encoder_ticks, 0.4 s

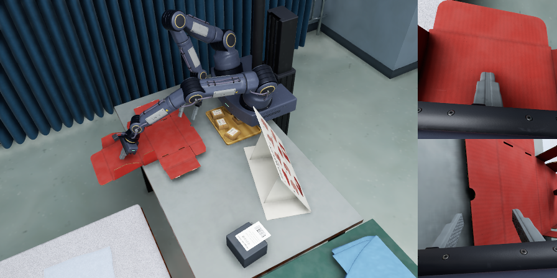R joints -22 58 -5 138 -1 -50 -84, 379 -16 836, 55 41 -73, 80 0 60, 75. L joints -9 85 -2 40 -28 29 27, 760 47 787, 50 -11 -86, 1 -99 13, 0. Torso joints 541. Base. Camera 827 1350 2132, -26 -64 -72, -90 43 -6
1803,2706,1992,3617,2041,1477,1097,75,1947,3014,2020,2506,1734,2377,2360,0,541,0,0,2048

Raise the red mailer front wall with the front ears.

1804,2706,1992,3617,2039,1477,1097,75,1949,3025,2019,2498,1734,2373,2360,0,541,0,0,2048
